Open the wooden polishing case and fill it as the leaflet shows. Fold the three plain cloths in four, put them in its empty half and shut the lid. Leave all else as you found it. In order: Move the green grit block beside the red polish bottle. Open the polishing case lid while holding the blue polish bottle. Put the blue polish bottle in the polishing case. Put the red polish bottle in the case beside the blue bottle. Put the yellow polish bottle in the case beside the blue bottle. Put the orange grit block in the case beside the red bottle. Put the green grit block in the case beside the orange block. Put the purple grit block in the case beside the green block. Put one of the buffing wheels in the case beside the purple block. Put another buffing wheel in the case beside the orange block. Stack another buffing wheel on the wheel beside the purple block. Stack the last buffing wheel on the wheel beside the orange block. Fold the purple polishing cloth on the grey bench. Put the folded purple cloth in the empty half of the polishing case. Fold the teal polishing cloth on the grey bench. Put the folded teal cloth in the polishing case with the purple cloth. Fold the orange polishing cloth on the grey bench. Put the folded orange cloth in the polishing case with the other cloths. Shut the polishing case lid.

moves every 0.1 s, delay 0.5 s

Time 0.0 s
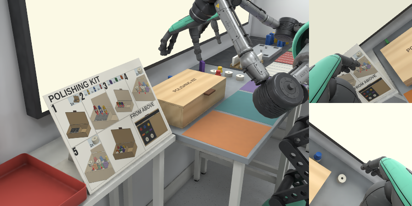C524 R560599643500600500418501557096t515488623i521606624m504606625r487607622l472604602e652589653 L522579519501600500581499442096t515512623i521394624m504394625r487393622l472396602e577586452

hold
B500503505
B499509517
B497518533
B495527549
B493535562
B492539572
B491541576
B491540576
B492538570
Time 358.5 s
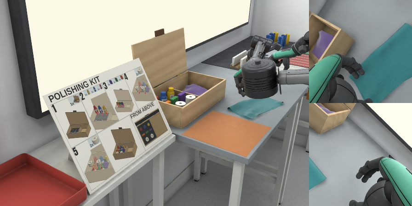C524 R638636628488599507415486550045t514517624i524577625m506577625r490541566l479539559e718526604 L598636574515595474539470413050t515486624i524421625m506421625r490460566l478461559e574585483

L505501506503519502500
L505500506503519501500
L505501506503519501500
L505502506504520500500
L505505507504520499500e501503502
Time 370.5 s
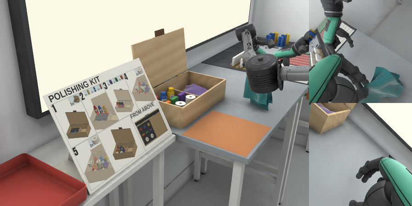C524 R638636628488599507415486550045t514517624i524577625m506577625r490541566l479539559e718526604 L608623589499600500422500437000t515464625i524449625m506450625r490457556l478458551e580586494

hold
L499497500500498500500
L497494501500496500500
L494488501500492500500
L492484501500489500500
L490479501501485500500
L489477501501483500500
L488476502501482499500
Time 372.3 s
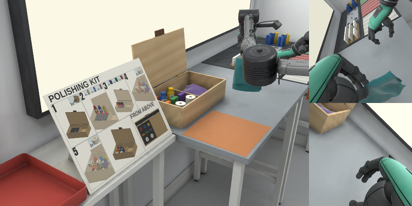C524 R638636628488599507415486550045t514517624i524577625m506577625r490541566l479539559e718526604 L593604591500600506476506403000t515464625i524449625m506450625r490457556l478458551e573576485

L482489502505481500500
L481492503506482501500
L480494504506482502500e499494497
L480498504507482503500
L479499505507482503500
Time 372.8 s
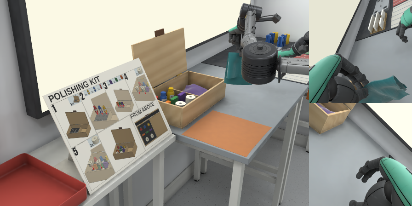C524 R638636628488599507415486550045t514517624i524577625m506577625r490541566l479539559e718526604 L584597592498599513508513401000t514464625i524449625m506450625r490457556l478458551e571573481

L479501505507483503500
L478500505507483504500
L478500505507482504500
L479500506508482504500
L479500506507483504500
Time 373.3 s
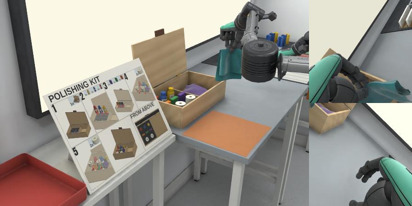C524 R638636628488599507415486550045t514517624i524577625m506577625r490541566l479539559e718526604 L575595594490597521534524409000t514464625i524449625m506450625r490457556l478458551e571572479

L479501506507485505500e503501509
L480502506506488505500
L481503507505490505500
L483503507504492504500
L484504508504493504500
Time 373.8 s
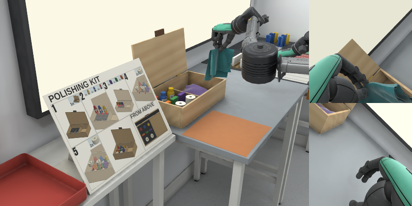C524 R638636628488599507415486550045t514517624i524577625m506577625r490541566l479539559e718526604 L563595597477593528557537427000t514464624i524449625m506450625r490457556l478458551e572574482

L484504508504494505500
L484505508504494505500
L484505507504494505500
L485506507504495504500
L487507507503496504500
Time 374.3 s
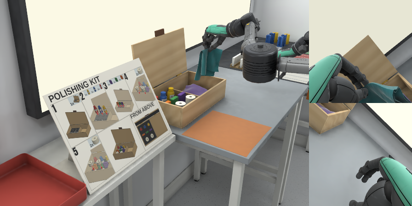C524 R638636628488599507415486550045t514517624i524577625m506577625r490541566l479539559e718526603 L553597602464588531566548442000t514464624i524449625m506450625r490457556l478458551e574575487

L489509506503497503500e504502507
L491510505
L492511504502499502500
L494512505501500502500
L494513505501500502500
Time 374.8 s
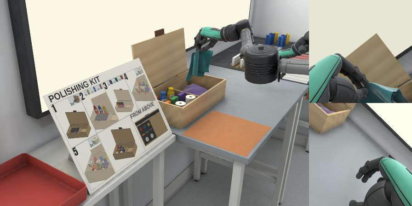C524 R638636628488599507415486550045t514517624i524577625m506577625r490541566l479539559e718526603 L545600606455583533567556451000t514464624i524449625m506450625r490457556l478458551e577578491

L494512504
L494512503501500501500
L495511504501500501500
L496509504501500501500
L497507503501500501500
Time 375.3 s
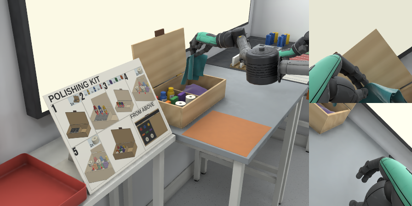C524 R638636628488599507415486550045t514517624i524577625m506577625r490541566l479539559e718526604 L541606608452581534566559453000t514464624i524449625m506450625r490457556l478458551e578580494

L497504501
hold
hold
hold
hold
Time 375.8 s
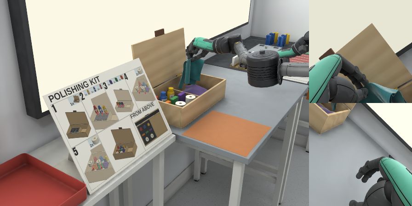C524 R638636628488599507415486550045t514517624i524577625m506577625r490541566l479539559e718526603 L539610610451580535565560454000t514464624i524449625m506450625r490457556l478458551e580583495

hold
hold
hold
hold
hold
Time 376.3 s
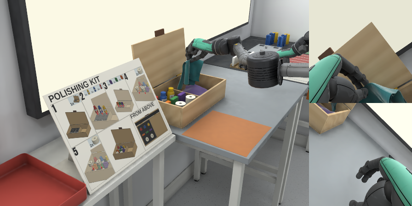C524 R638636628488599507415486550045t514517624i524577625m506577625r490541566l479539559e718526603 L539611610451580535565561454000t514464624i524449625m506450625r490457556l478458551e580583495

hold
L498500501
L495501503500500501500
L491501505501500501500
L489501506501500502500
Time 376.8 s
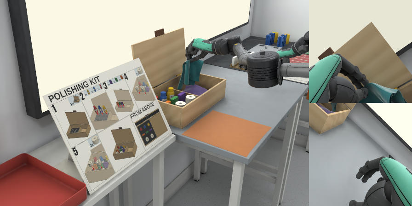C524 R638636628488599507415486550045t514517624i524577625m506577625r490541566l479539559e718526603 L539611610451580535565561454000t514464624i524449625m506450625r490457556l478458551e580583495

L487500506501500502500
L487500507501500502500
L488501507
L488501507502500501500
L491503505
L493505503501500502500
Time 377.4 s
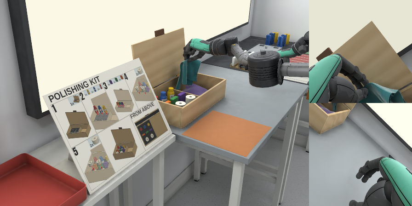C524 R638636628488599507415486550045t514517624i524577625m506577625r490541566l479539559e718526603 L535611612449578536564562454000t514464624i524449625m506450625r490457556l478458551e582583498

L497508501
L499509500
L501510500
L501511499
L502511498e500501500
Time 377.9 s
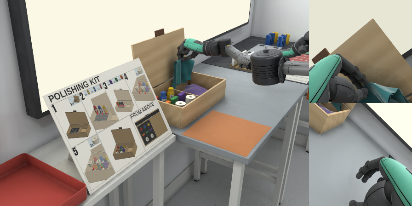C524 R638636628488599507415486550045t514517624i524577625m506577625r490541566l479539559e718526603 L529613616448577538562564456000t514464624i524449625m506450625r490457556l478458551e585584502

L502510498500500499500e499501499
L503509498499500499500
L504510497499500498500
L506508495499500499500
L508507494499500499500
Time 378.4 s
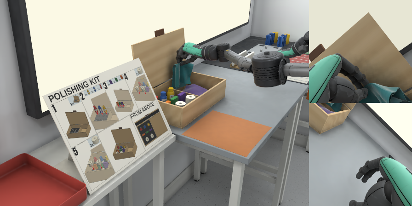C524 R638636628488599507415486550045t514517624i524577625m506577625r490541566l479539559e718526603 L529618616447576538562565456000t514464624i524449625m506450625r490457556l478458551e586586503

L510507493499500498500
L511506493499500498500
L511506492499500498500
L510507492498500498500
L510507492
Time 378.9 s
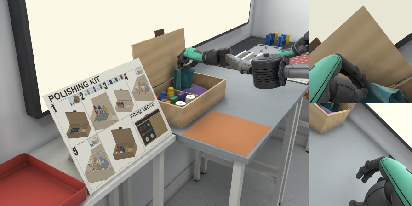C524 R638636628488599507415486550045t514517624i524577625m506577625r490541566l479539559e718526603 L531623614449578537563563455000t514464624i524449625m506450625r490457556l478458551e585587501

L510507493499500498500
L511507493499500498500
L510507493498500498500
L510508493498500498500e497500494
L510508493498500497500
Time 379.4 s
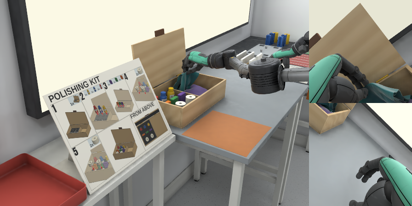C524 R638636628488599507415486550045t514517624i524577625m506577625r490541566l479539559e718526603 L537626610451580535565560453000t514464624i524449625m506450625r490457556l478458551e583589496

L509508493498500497500
L509509494497500496500
L508509495496500495500
L508509495496500494500
L508510494496500494500
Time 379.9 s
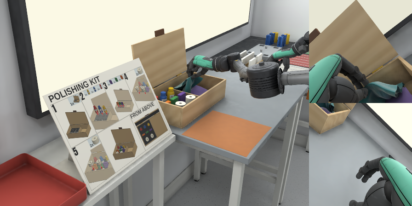C524 R638636628488599507415486550045t514517624i524577625m506577625r490541566l479539559e718526603 L541630607454582533567557452000t514464624i524449625m506450625r490457556l478458551e581591493

L508510494496500494500
L506509495494500492500
L505509496493500490500
L504509497492500488500
L503509497492500488500
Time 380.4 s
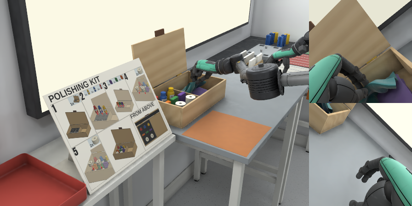C524 R638636628488599507415486550045t514517624i524577625m506577625r490541566l479539559e718526604 L546635604461587528571548449000t514464624i524449625m506450625r490457556l478458551e580592492

L503507498493500490500
L503505499494500492500e502494507
hold
hold
hold
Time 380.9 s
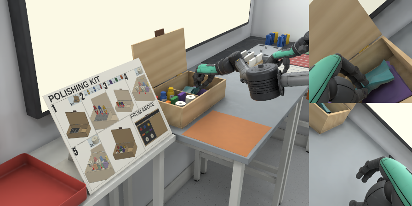C524 R638636628488599507415486550045t514517624i524577625m506577625r490541566l479539559e718526603 L549641601477596517578528444000t514464624i524449625m506450625r490457556l478458551e581591493

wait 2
Lt502481494i498507497m499507496
L500499500500500499500t502487496i499503498m500502498r499500503l500501501
L500499499499500499500t501498499i500494500m500494500r500504505l501502506
L500499499499500499500t501499500i500495500r500503509l501502507
L500499500499500499500t501506500i500490500m500489500
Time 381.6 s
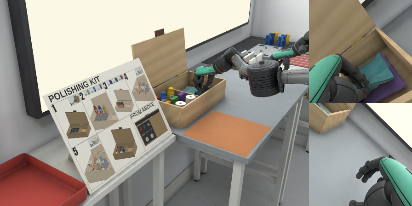C524 R638636628488599507415486550045t514517624i524577625m506577625r490541566l479539559e718526603 L550642600484598511580520443000t514464624i524449625m506450625r490457556l478458551e581590495

L500499500t500503500i500495500m500495500l500501504
L501498500499500499500t500507500i500493500m500492500r500500502l500500502
L501496499t500506500i500495500m500495500r500500501l500500501
L501492499
L500489499
L501486500
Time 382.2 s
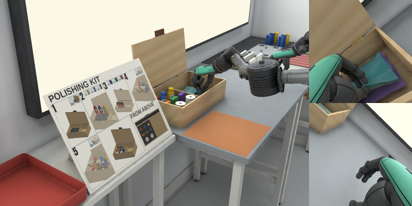C524 R638636628488599507415486550045t514517624i524577625m506577625r490541566l479539559e718526603 L550642600486598510580518443009t515465624i524441625m506441625r490460564l479461558e582589495

L501485500i500499500
L501485499
L501485498t500502500i500498500m500498500
L503484498
L504483497t500502500i500498500m500498500
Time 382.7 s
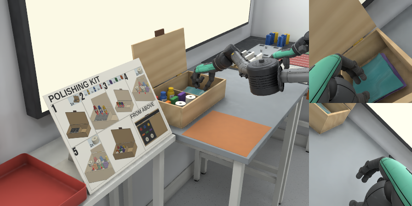C524 R638636628488599507415486550045t514517624i524577625m506577625r490541566l479539559e718526603 L551638600486599510580517442022t515472624i524435625m506435625r490460566l478461559e581588495

L504482497
L504481497t500502500i500498500m500498500
L504482497501500500500
L504483497e496491497
L503486498
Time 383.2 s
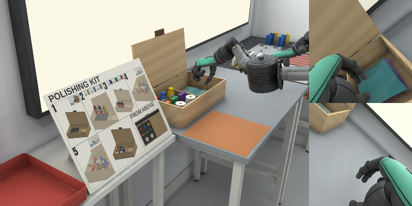C524 R638636628488599507415486550045t514517624i524577625m506577625r490541566l479539559e718526603 L552631599486599510580517442025t515473624i524433625m506433625r490460566l478461559e580585494

L502489499500500501500
L502494499
hold
hold
hold
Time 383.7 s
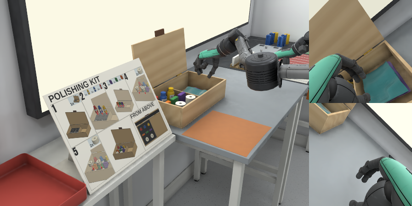C524 R638636628488599507415486550045t514517624i524577625m506577625r490541566l479539559e718526603 L554622598486598511580517443029t515475624i524431625m506431625r490460566l478461559e578582492

R500499501
R500497503501501501500 L500500500
R500494508502503503500
R500490513503506506500e519510502
R501487518503509508500e528517504
R502486521504511509500e533523505
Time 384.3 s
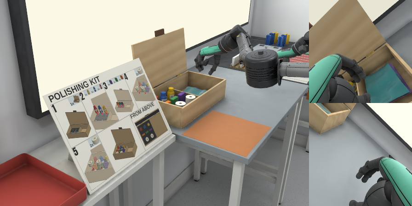C524 R638636628488599507415486550045t514517624i524577625m506577625r490541566l479539559e718526603 L554620598485598510580518443029t515475624i524431625m506431625r490460566l478461559e578581492

R503486522504513509500e534529505
R502490519503514508500e535536505
R500493514501514507500e531545506
R497498508498512505500e527552506
R493502500496510503500e519556507
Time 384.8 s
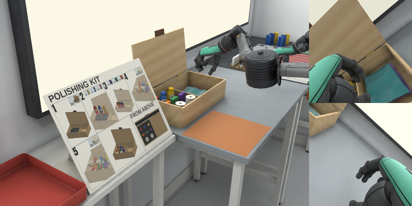C524 R638631634481597512421477557045t514517624i524577625m506577625r490541566l479539559e727531604 L554620598485598511580518443029t515475624i524431625m506431625r490460566l478461559e578581492

R488506491494506499500e511559507
R482505483494501495500e500557509
R476505475495495492500e490555509
R473500470496490491500e482547508
R471498463496486490500e475540509
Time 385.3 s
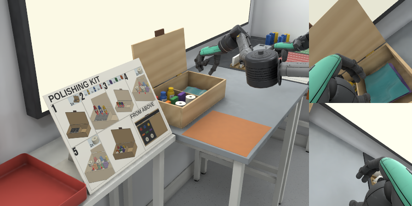C524 R637628642473594519439468573045t514517624i524577625m506577625r490541566l479539559e742554607 L554620598485598511580518443029t515475624i524431625m506431625r490460566l478461559e578581492

R472496461496483490500e472532509
R473493461498482491500e471525508
R478492465499482493500e474518506
R483491470500484494500e478511505
R489494478500488496500
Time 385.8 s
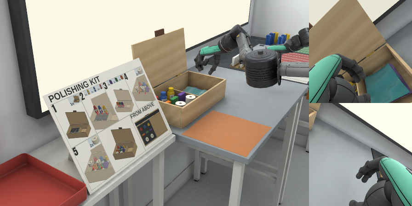C524 R626630628484598508431483570045t514517624i524577625m506577625r490541566l479539559e736579611 L554620598485598511580518443029t515475624i524431625m506431625r490460566l478461559e578581492

R493494487500493498500
R497498494
hold
hold
hold
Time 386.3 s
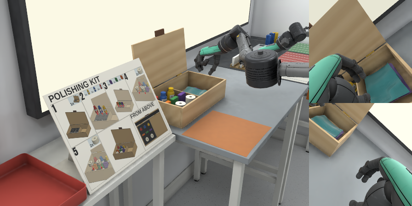C524 R616626612494600503413494548045t514517624i524577625m506577625r490541566l479539559e724588614 L554620598485598510580518443029t515475624i524431625m506431625r490460566l478461559e577581492

R500500498 L500499495t500501500i500499500m500499500
R498500496 L500499490500501499500t500503500i500497500m500497500
R496501491500499500500 L501500481499502499500
R494501488 L501500474499504498500t500503500
R494502486500499500500 L501500469498504498500t500503500i500498500m500498500
R493502486500499500500 L501500467498504498500t500503500i500497500m500497500
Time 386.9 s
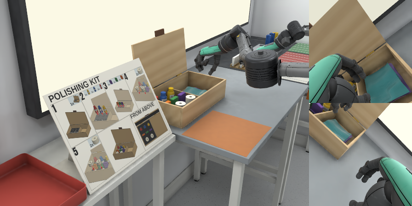C524 R615626610495600503411494546045t514517624i524577625m506577625r490541566l479539559e722588615 L554620597485598510580518443029t515475624i524431625m506431625r490460566l478461559e577581492

R493502485 L502501467498504498500t500503500e490499466
R493503485500499500500 L502500467499505498500i500498500m500498500e491498465
R493502485500499500500 L501500467498505498500t501503500i500497500m500497500e493498466
R493503485 L501501466498504498500e494500467
R491503483500498500500 L500503467498503498500
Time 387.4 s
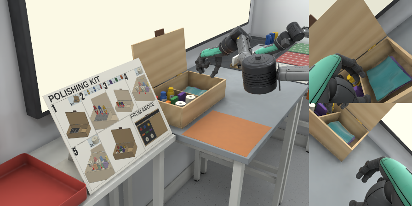C524 R612627605495600503411494545045t514517624i524577625m506577625r490541566l479539559e719592615 L554620585488599509577515438038t515479624i524427625m506427625r490460566l478461559e572583479

R490505480 L500506468498503498500
R488505478 L499508469498503498500t500501500
R486506476500499499500 L499509469
R485506475 L499510469499502499500
R484506475500499499500 L499511468498502498500
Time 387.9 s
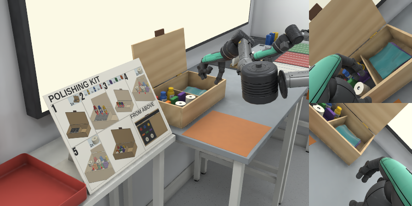C524 R609628598495600502410495544045t514517624i524577625m506577625r490541566l479539559e712596614 L555621570491599508573512433044t515483624i524423625m506423625r490460566l478461559e568582462

R485507475499499499500 L499511469498502498500
R485507475e476508493 L499511469498502498500
R485506475500499500500 L498511469
R485506474500499500500 L498511468499502499500
R485507474500498499500 L499511469499502499500
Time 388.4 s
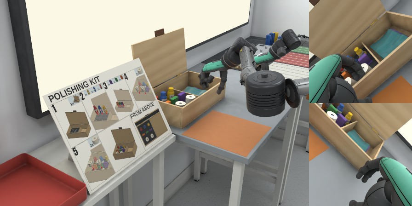C524 R602631587496600502409496541045t514517624i524577625m506577625r490541566l479539559e701603612 L555625554494600506570509429046t515484624i524423625m506423625r490460566l478461559e569583446

R485507475 L499510469498502498500
R485507475 L499511470
R485507476499499500500 L499511470498502499500
R487510478 L499514473
R488512480500499499500 L499515476499501499500
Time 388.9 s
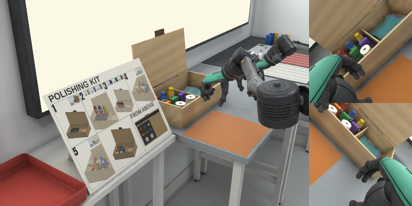C524 R595634574497600501408497540045t514517624i524577625m506577625r490541566l479539559e688607607 L554631538496600504568506427046t515484624i524423625m506423625r490460566l478461559e573583431

R489516482500500499500 L500518480499500498500
R489516484 L500519483
R490517485499500499500 L500520485499500499500
R491516487e490503491 L500519486
R494516490 L500517489
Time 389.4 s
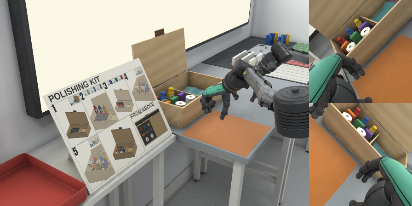C524 R587639562498600501407498538045t514517624i524577625m506577625r490541566l479539559e678611601 L553637524498600502566503425046t515484624i524423625m506423625r490460566l478461559e578581418

R497514494 L500516493
R499513497 L500514496499500500500
R500512500 L500512499
R500510501 L500510500e498500503
R500508501 L500509500
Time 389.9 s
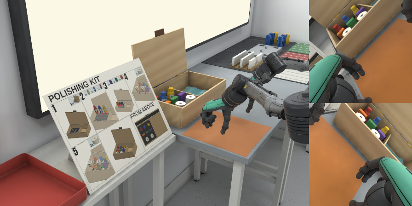C524 R582647554500600500407500538045t514517624i524577625m506577625r490541566l479539559e673614596 L553647515500600501566501425046t515484624i524423625m506423625r490460566l478461559e582581413

R500506500 L500506500
R500505499 L500505500
R500503500
Rt501499500 L500502500
hold
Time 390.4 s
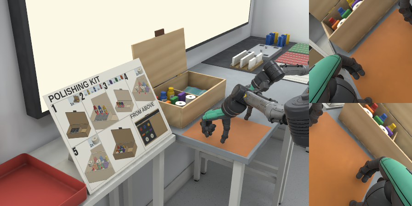C524 R582653554500600500407500538045t514517624i524577625m506577625r490541566l479539559e674615594 L553653514500600500566500425046t515484624i524423625m506423625r490460566l478461559e581582414

hold
R500502500t501503500i500498500m500498500 Lt500497500i500503500m500502500
Rt501505500i500495500m500495500 Lt500495500i500505500m500505500
hold
Ri500496500m500496500 Li500505500m500505500
Rt500504500i500496500m500496500 Lt500496500i500505500m500505500
Ri500496500m500496500 Li500505500
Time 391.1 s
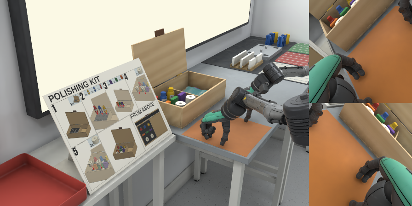C524 R582654554500600500407500538045t515517624i524577625m506577625r490541566l479539559e674616594 L553654514500600500566500425046t515484624i524423625m506423625r490460566l478461559e581582414

Rt500504500i500496500m500496500 Lt500496500i500505500m500505500
Rt500504500i500496500m500495500 Lt500496500i500505500m500505500
Rt500504500i500496500 Lt500496500i500505500
Rt500504500i500496500m500495500 Lt500496500i500506500m500505500
Rt500505500i500496500m500495500 Lt501496500i500506500m500505500
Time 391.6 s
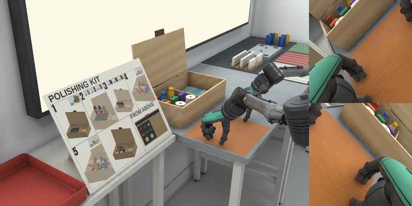C524 R582654554500600500407500538033t515521624i524569625m506570625r490541566l479539559e674616594 L553654514500600500566500425033t515479624i524431625m506431625r490460566l478461559e581582414

Ri500496500 Lt501496500i500506500
Rt500505500i500495500m500495500 Lt500495500i500506500m500505500
Rt500505500i500495500m500495500 Li499506500m500505500
Rt500505500i500495500m500495500 Lt500495500i499506500m500505500
Rt500505500i500495500m500495500 Lt500495500i500507499m500505500
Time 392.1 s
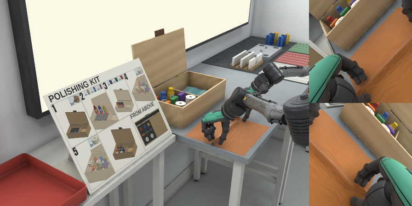C524 R582654554500600500407500538024t515525624i524564625m506564625r490541566l479539559e674616594 L553654514500600500566500425022t515475624i524438626m506438625r490460566l478461559e581582414

Rt500505500i500495500m500495500 Lt500495500i500507499m500505500
Rt500505500i500495500m500495500 Lt500495500i500506499m500505500
Rt501506500i500495500m500495500 Lt500495500i500505499m500505500
Rt501506500i500494500m500495500 Lt500494500m500505500
Rt501507500i499494499m500494500 Lt500493499
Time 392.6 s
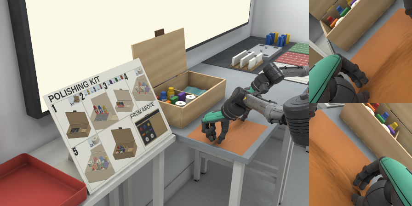C524 R582654554500600500407500538011t515531624i524557625m506557625r490541566l479539559e674616594 L553654514500600500566501425008t515469624i524446626m506445625r490460566l478461559e581582414

Rt500507499 Lt500494499i499501500m500503499
Rt500507498m500497498 Lt501489497i498504499m499505498r500499499l500500499
Rt501513496i498494498m499494497r500500499l500500499 Lt501485495i497506497m499507496r500500497l501500497
Rt501517495i498492497m499492496r500500497l500500497 Lt501484495i497507497m499507496
Rt501517495 Lr500500497
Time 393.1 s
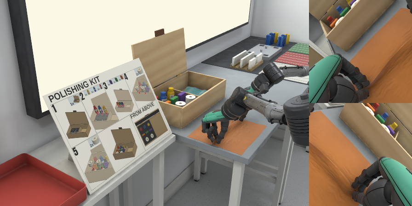C524 R582654554500600500407500538001t515535625i525551626m507551626r490541566l479539559e674616594 L553654514500600500566500425001t515466625i525451625m507450626r490460566l478461559e581582414

Rr500500497 Lr500500497l501500498
Rr500500497l501501498 Ll500500498
Rl501501498 Lr500500497l500500498
Rr500500497l501501498 Lr500500497l500500498
Rr500500497l500500498 Ll500499498
